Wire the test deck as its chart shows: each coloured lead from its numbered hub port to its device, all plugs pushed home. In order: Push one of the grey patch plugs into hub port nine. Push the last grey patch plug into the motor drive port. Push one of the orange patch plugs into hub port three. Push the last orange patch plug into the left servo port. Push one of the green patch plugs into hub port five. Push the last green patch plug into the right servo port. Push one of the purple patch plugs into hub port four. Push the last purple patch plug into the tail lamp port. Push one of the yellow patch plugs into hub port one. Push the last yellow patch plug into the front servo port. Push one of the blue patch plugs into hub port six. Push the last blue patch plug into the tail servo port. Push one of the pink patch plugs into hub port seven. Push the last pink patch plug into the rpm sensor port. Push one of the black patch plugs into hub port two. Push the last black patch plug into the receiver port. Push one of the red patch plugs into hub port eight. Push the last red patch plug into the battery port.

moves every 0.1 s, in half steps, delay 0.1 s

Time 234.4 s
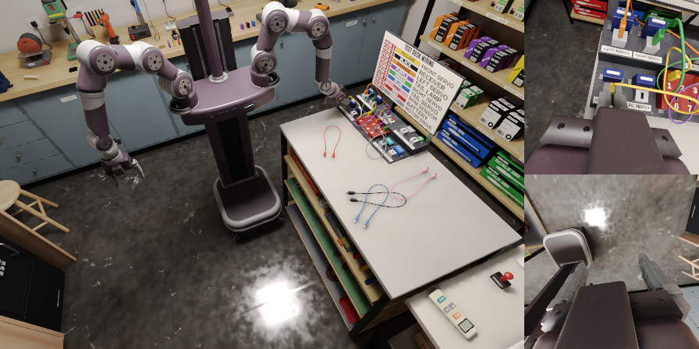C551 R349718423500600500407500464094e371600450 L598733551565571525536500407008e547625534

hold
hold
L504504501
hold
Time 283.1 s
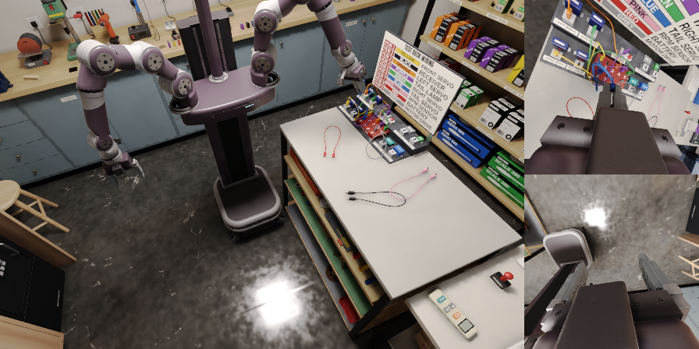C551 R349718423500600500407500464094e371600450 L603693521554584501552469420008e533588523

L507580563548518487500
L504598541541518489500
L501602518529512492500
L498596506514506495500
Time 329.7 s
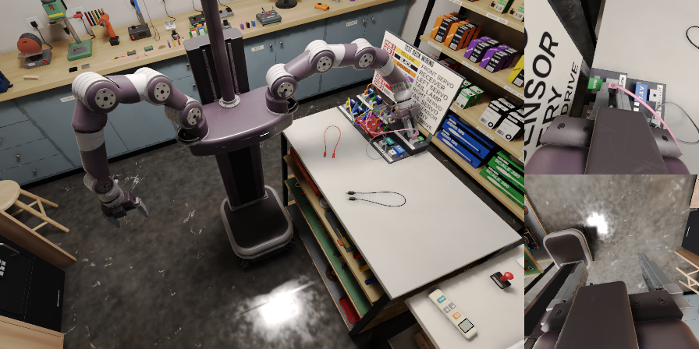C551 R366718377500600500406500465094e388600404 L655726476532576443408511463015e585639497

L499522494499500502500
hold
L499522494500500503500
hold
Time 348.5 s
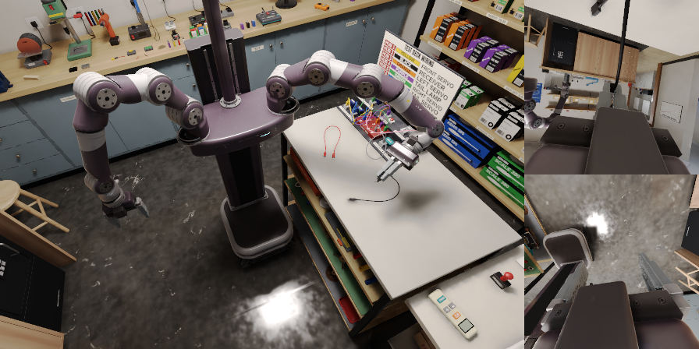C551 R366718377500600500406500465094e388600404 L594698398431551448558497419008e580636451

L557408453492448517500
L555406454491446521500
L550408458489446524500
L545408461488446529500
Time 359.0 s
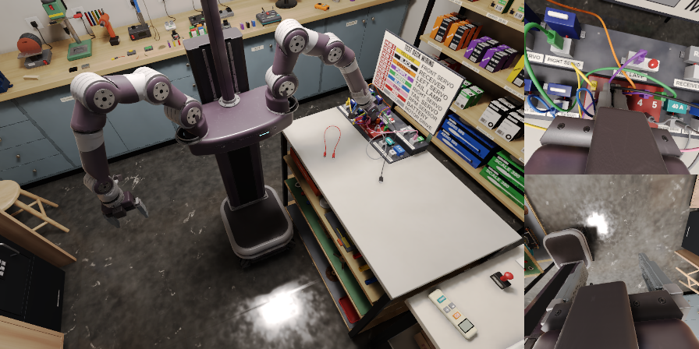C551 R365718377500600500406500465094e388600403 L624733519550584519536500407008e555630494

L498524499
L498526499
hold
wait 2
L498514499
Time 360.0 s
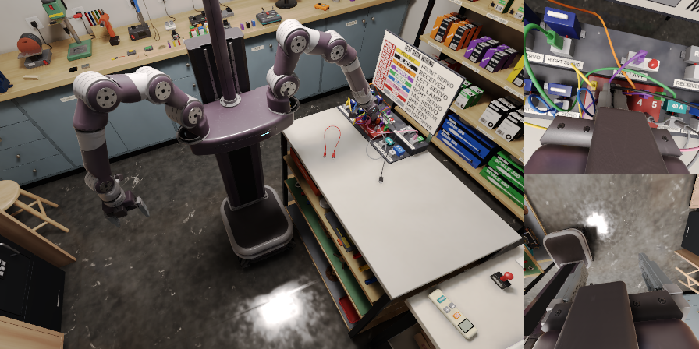C551 R367717377500600500406499465094e388600403 L624733519548586519536500407008e556628495

hold
hold
hold
L500498500500500500510
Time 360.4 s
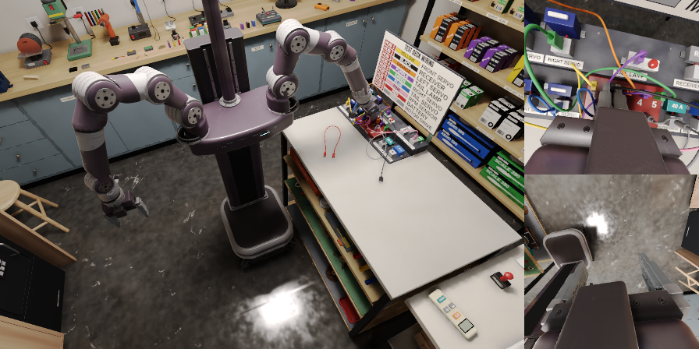C551 R366717377500600500406500465094e388600403 L624733519548585519536500407008e556629495

L500498500500500500507
hold
hold
hold
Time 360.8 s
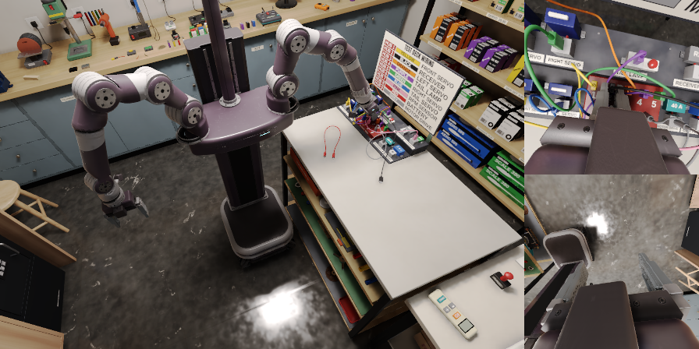C551 R366718377500600500406500465094e388600403 L623733519548585519536500407015e556628495

hold
L500498500
L500494500
L500494500
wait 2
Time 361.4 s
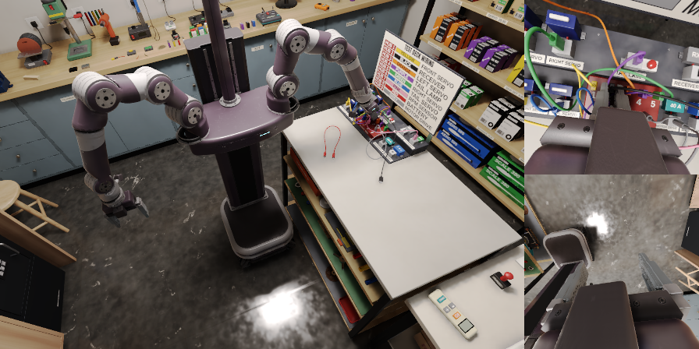C551 R366717377500600500406500465094e388600403 L623732519548585519536500407015e556627495

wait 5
L498502499500500500493
L498502499500500497493
L500500500498500499494
L500500500500500500500
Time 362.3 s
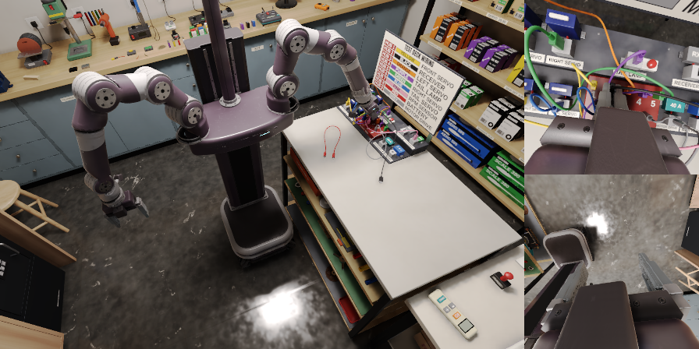C551 R366717377500600500406500465094e388600403 L623732518549585519536500407008e555628494

hold
hold
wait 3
L500502500
L499508502
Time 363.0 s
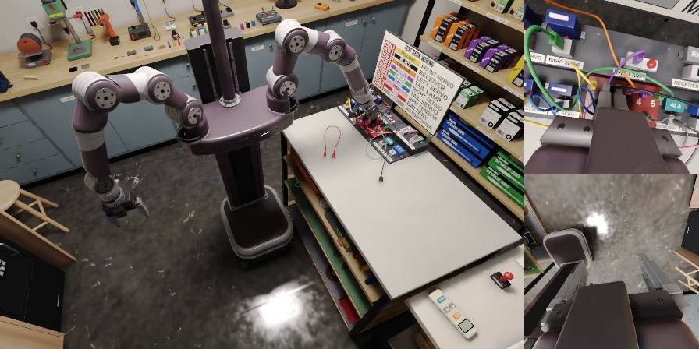C551 R366718377500600500406500465094e388600403 L623732518549585519536500407008e555628494

L500514503
L502516501
L500518500
L500520500
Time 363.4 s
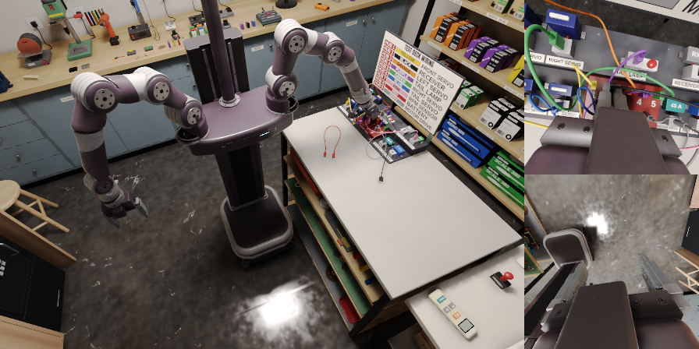C551 R366718377500600500406500465094e388600403 L623732519550584519536500407008e555630494

L500522500499500504500
hold
L500524500
hold
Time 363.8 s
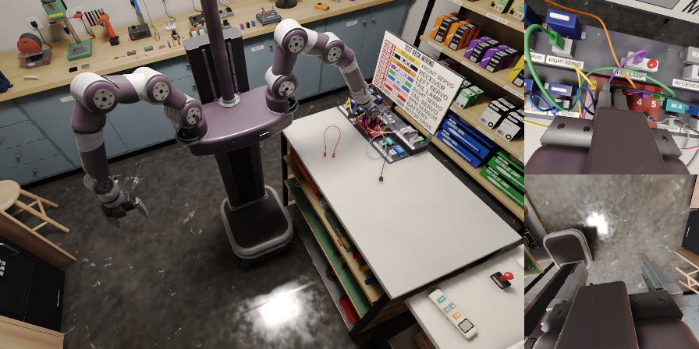C551 R366718377500600500406500465094e388600403 L623732519550584520536500407008e555630494

hold
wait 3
L500514500
L500500500
L500496500
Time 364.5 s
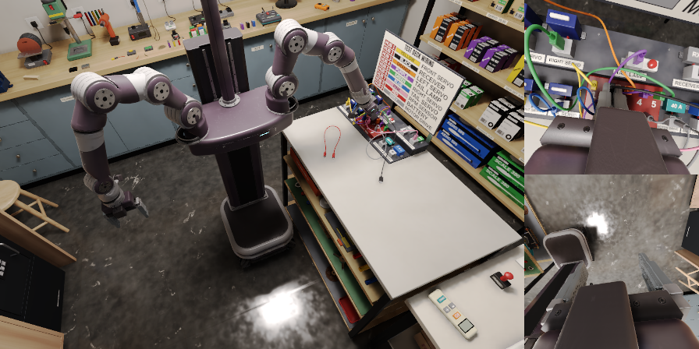C551 R366718377500600500406500465094e388600403 L623732519550585519536500407008e555630494

L500498500
hold
hold
hold
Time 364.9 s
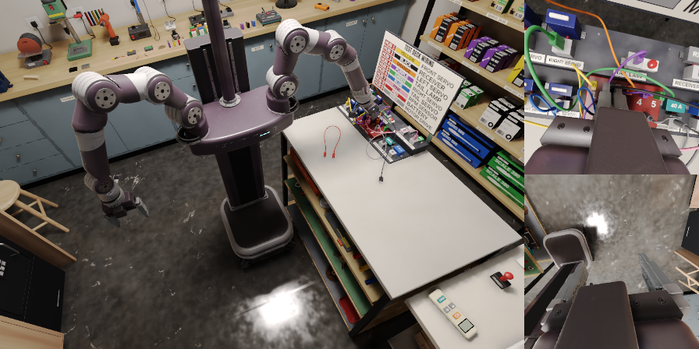C551 R366718377500600500406500465094e388600403 L623732519549585519536500407008e556628495

L500500500500500500507
hold
hold
hold
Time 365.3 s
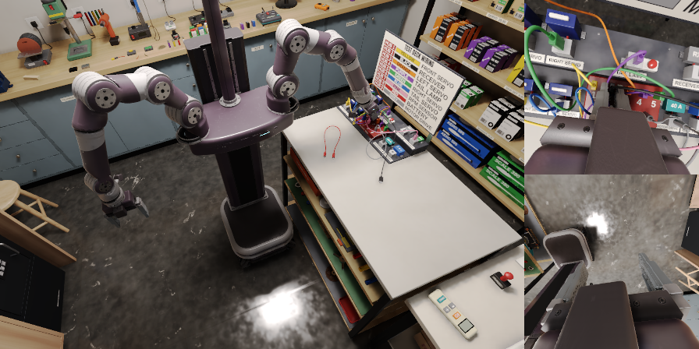C551 R366718377500600500406500465094e388600403 L623732519549585519536500407015e556628495

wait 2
L498496499
L491478498
L482456494
L470428487
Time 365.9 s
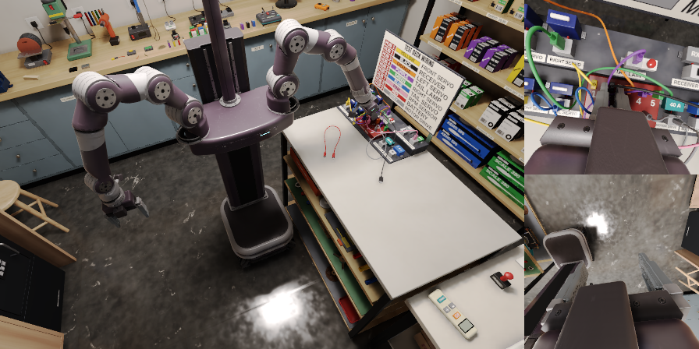C551 R366717377500600500406500465094e388600403 L623731518549585519536500407015e555626494

L461412478
L454412462499510504500
L449420445500520507500
L451436432499534512500
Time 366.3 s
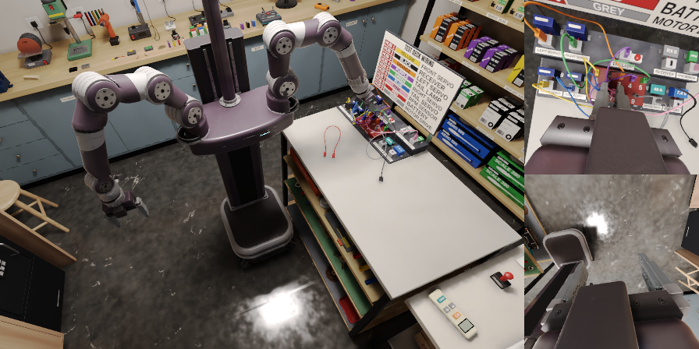C551 R366718377500600500406500465094e388600403 L615713513549585518533500406015e547609491

L453448423497546513500
L454458419498554516500
L454462419501556518500
L455464417501558518500
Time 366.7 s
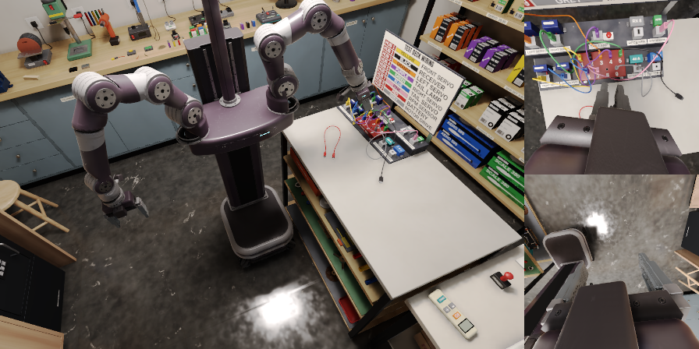C551 R366718377500600500406500465094e388600403 L604701497545589503503502400015e537596486

L458468417501558518500
L456468416503556520500
L455468415504554518500
L457470419503546515500
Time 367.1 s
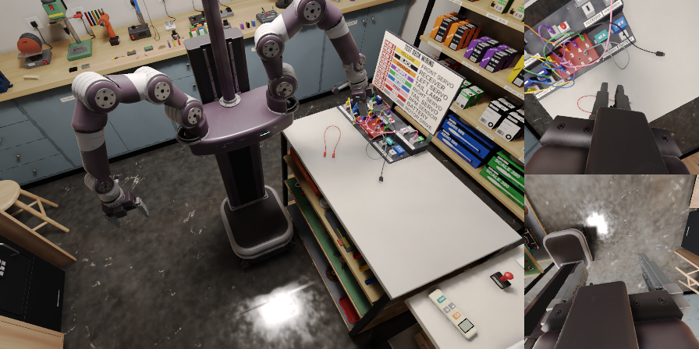C551 R366718377500600500406500465094e388600403 L596695481533594491467502406015e533587482

L462472428501534511500
L472478445500522507500
L482486464499514504500
L491494483
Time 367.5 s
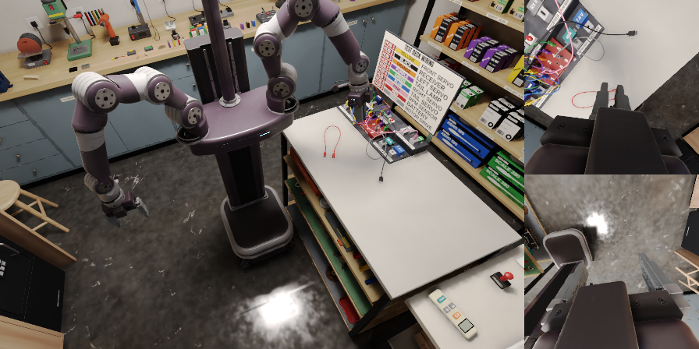C551 R366718377500600500406500465094e388600403 L587688464521597486440501420015e528583478

hold
hold
hold
hold
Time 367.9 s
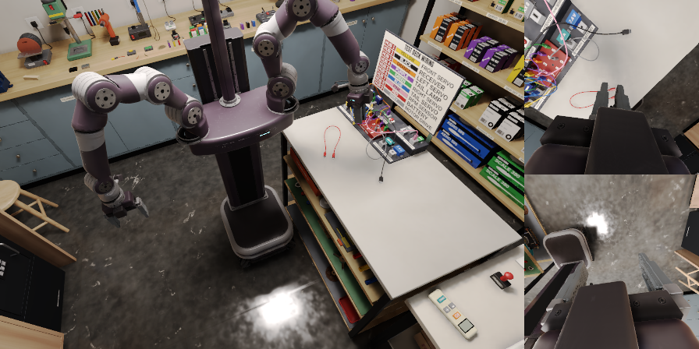C551 R366718377500600500406500465094e388600403 L586688462519597485437500422015e527583478

L510506490507508500531
Re502500501 L520512477517518498500e540496478
L527518468525532497500
L530522465532544497500
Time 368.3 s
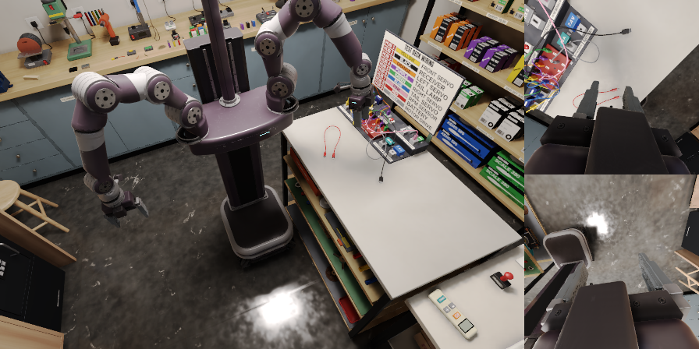C551 R366718377500600500406500465094e388600403 L588689459519598489433505426046e532583476

L530522465532554497500
L526520467529560495500
L523518470524564496500
L522516474518566493500
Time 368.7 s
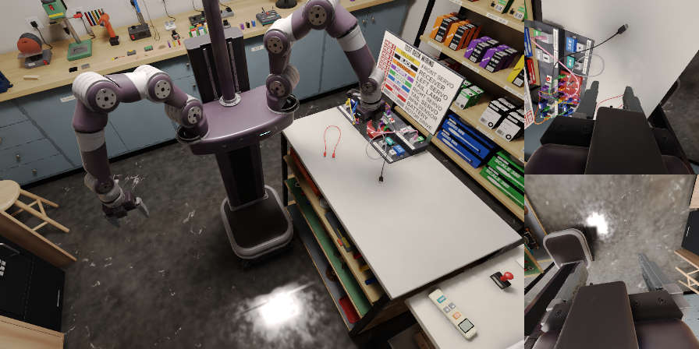C551 R366718377500600500406500465094e388600403 L595693452520598506411520460046e541586467

L523514477510568490500
L519512479506570489500
L517512481501570486500
L516512482497566480500
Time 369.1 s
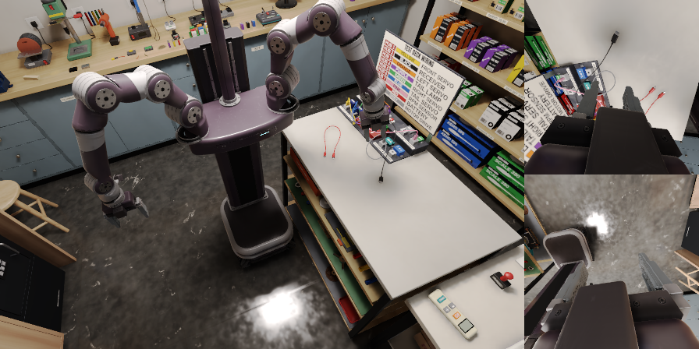C551 R366718377500600500406500465094e388600403 L599697446528596504404527511046e544589464

L513510483494566478500
L513508483493564477500
L514510485492564474500
L514510485490564470500
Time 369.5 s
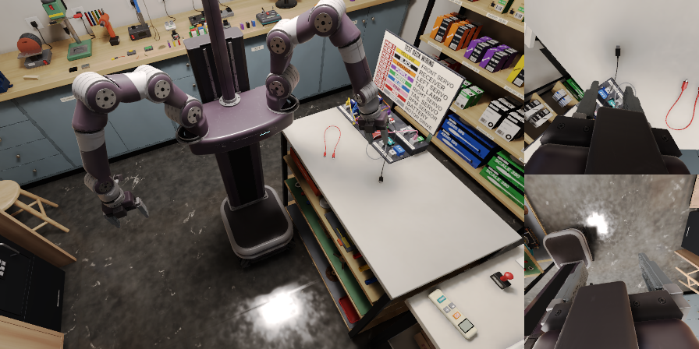C551 R366718377500600500406500465094e388600403 L603700442540591485426541553046e545590465

L514510485489562469500
L513508487488560466500
L513510487490558464500
L513510487491556463500
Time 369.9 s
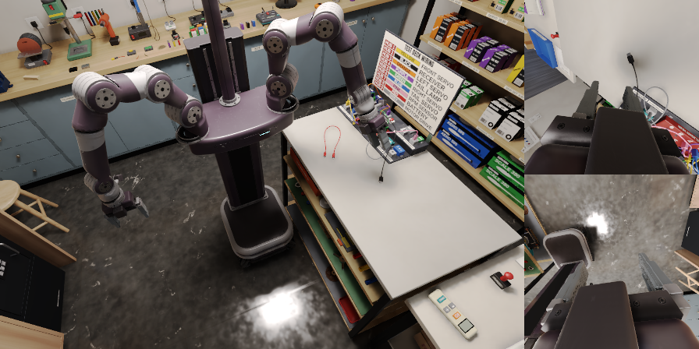C551 R366718377500600500406500465094e388600403 L606702438546579460469557576046e546597471

L513512487491556460500
L513512487490558457500
L511514489492556458500
L511516489493554457500
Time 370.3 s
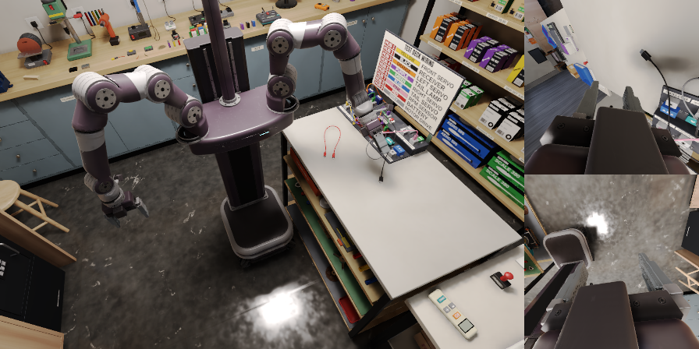C551 R366718377500600500406500465094e388600403 L608705434544563436521562576046e553608475

L511518489494554455500
L510522490497554455500
L509526492501552456500
L508528493504552455500
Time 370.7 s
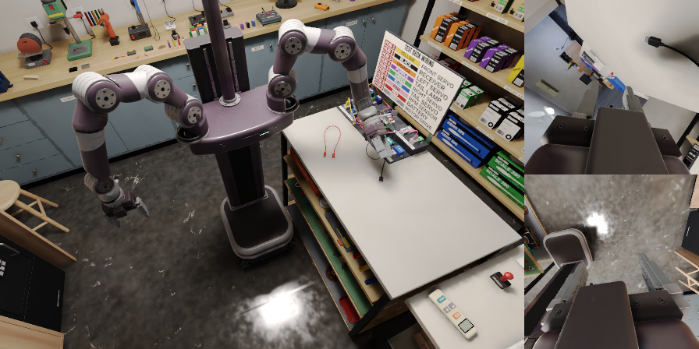C551 R366718377500600500406500465094e388600403 L610709432533550420562551559046e561620479

L505532494506554456500
L505538494509556459500
L502548497514556463500
L500556497517556468500
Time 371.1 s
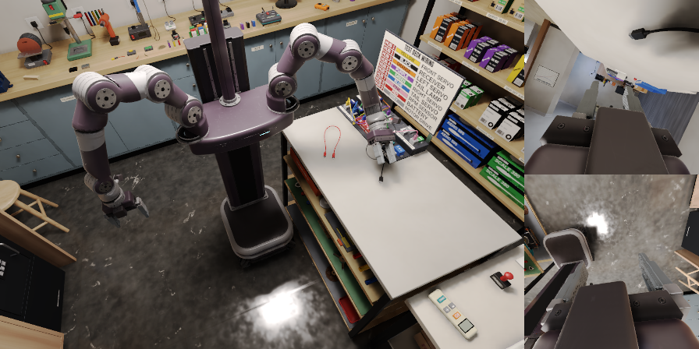C551 R366718377500600500406500465094e388600403 L612717430511547413595520523046e569632480

L500560500516548477500
L499562502511536486500
L499552502506518492500
L499536502
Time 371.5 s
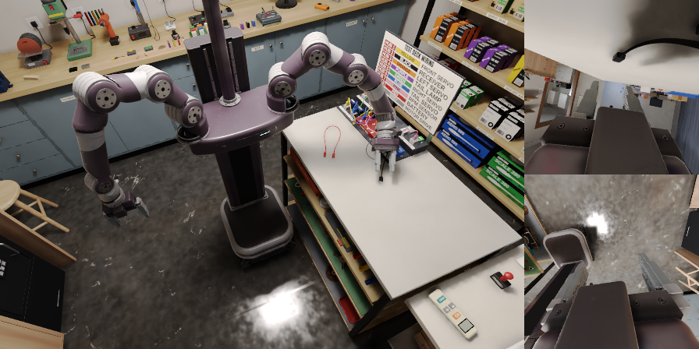C551 R366718377500600500406500465094e388600403 L612730429489556418599501488046e576645478

L499518502
hold
hold
hold
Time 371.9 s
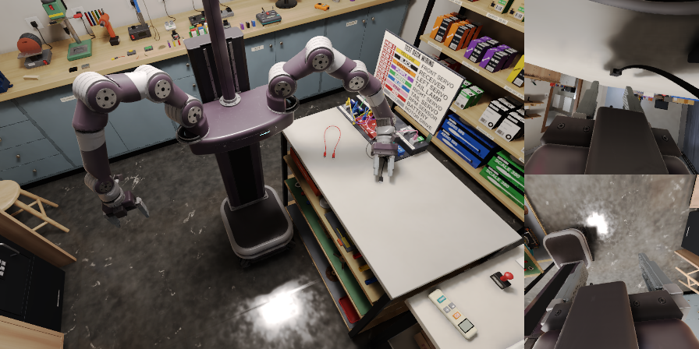C551 R366718377500600500406500465094e388600403 L612736429488557419599500486046e577649478

hold
hold
hold
L499496502
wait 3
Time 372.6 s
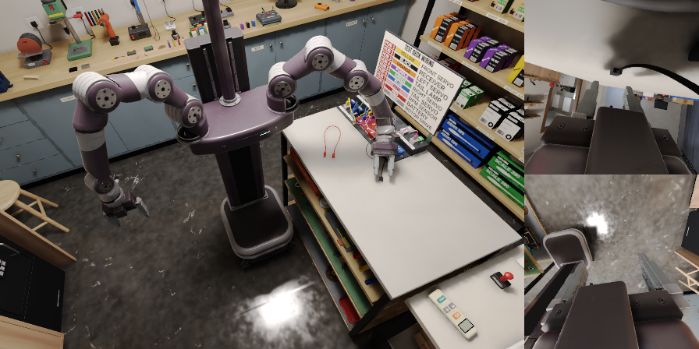C551 R366718377500600500406500465094e388600403 L612735429489557419599500486046e576648478

L502502501500500500487
L504504501500498500500
L506506499500496500500
L503508500
L502510501
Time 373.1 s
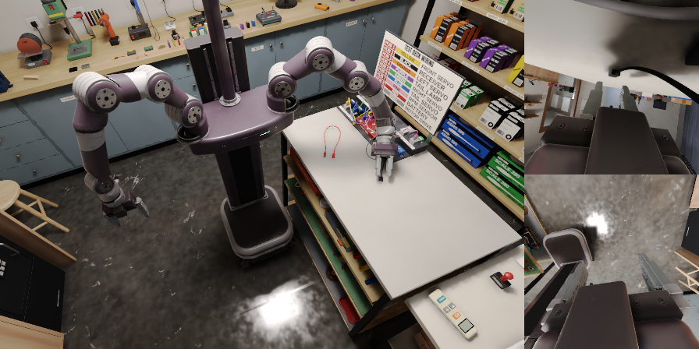C551 R366718377500600500406500465094e388600403 L613736429490557419599500487033e577650478

L500510503
L499510502
L500510500
L500510500
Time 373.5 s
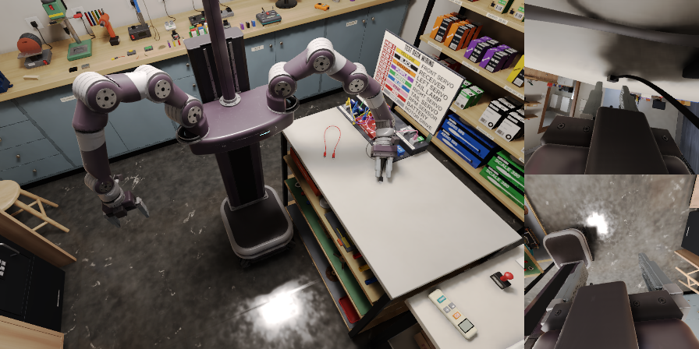C551 R366718377500600500406500465094e388600403 L613739429490557419599500488033e577652478

L499510502
L499510502
L499510502
L499510502
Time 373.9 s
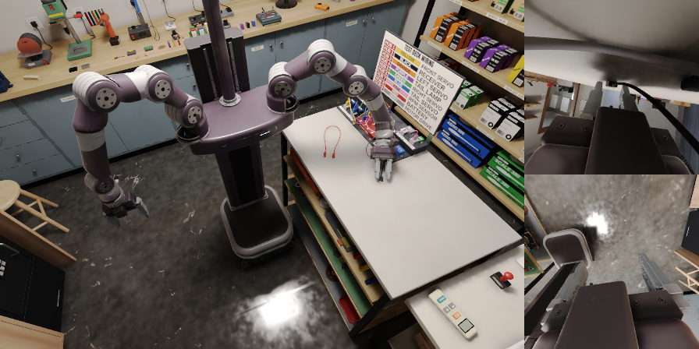C551 R366718377500600500406500465094e388600403 L613741429490557419599500488033e577654478

L499498502
hold
hold
hold
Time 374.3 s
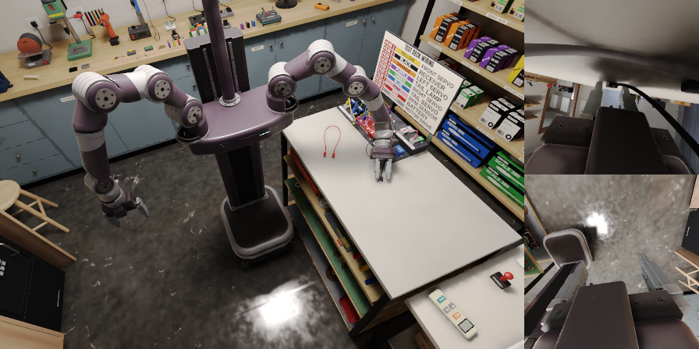C551 R366718377500600500406500465094e388600403 L613741429490557419599500488033e577654478

hold
hold
L500498500500500500467
hold
hold
